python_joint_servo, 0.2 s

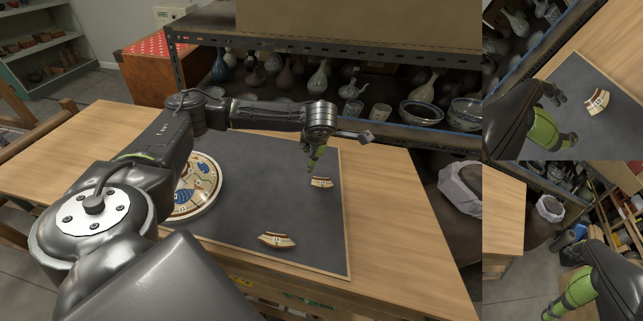R joints 46 94 -5 129 96 -91 39, 334 -354 362, 0 0 -100, 100 0 0, 96, tips 15 -12 123, 21 106 124, 4 106 125, -13 107 122, -28 104 102. L joints 76 45 -80 100 50 -84 77, 548 220 128, -9 -4 -100, -93 -37 10, 56, tips 15 -11 124, 24 -82 125, 7 -82 125, -10 -40 66, -21 -39 60. Torso joints 422. Base. Head 46 46. Camera 78 57 592, 49 50 -72, 71 -70 0
right.servo_j([0.807, 1.636, -0.085, 2.254, 1.669, -1.590, 0.676])
right.gripper.move(0.096)
right.move_thumb(0.015, -0.012, 0.123)
right.move_index(0.021, 0.106, 0.124)
right.move_middle(0.004, 0.106, 0.125)
right.move_ring(-0.013, 0.107, 0.122)
right.move_little(-0.028, 0.104, 0.102)
left.servo_j([1.335, 0.784, -1.401, 1.741, 0.873, -1.460, 1.343])
left.gripper.move(0.056)
left.move_thumb(0.015, -0.011, 0.124)
left.move_index(0.024, -0.082, 0.125)
left.move_middle(0.007, -0.082, 0.125)
left.move_ring(-0.010, -0.040, 0.066)
left.move_little(-0.021, -0.039, 0.060)
torso.move(0.422)
base.move(0.000, 0.000, 0.000)
head.move(0.795, 0.800)

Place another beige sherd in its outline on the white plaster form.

right.servo_j([0.806, 1.634, -0.079, 2.254, 1.671, -1.594, 0.678])
left.servo_j([1.327, 0.599, -1.449, 1.584, 0.753, -1.539, 1.571])
head.move(0.793, 0.800)
